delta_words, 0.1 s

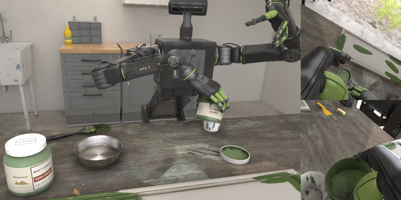R 243 319 863, 30 93 23, 81 -12 -57, 91, tips 14 -8 124, 20 103 125, 4 94 126, -12 94 121, -28 106 101. L 389 50 888, -80 47 -37, -56 -36 74, 96, tips 15 12 123, 21 -106 124, 4 -106 125, -13 -107 122, -28 -104 102. Camera 1251, 1 34 94, 100 -4 0

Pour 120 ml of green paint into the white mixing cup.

R right 3 up 6 away 9 tipnear 7 tipleft 3 close 15t501524504i500487503m500490500r500500500l500500500 L right 0 tipaway 0
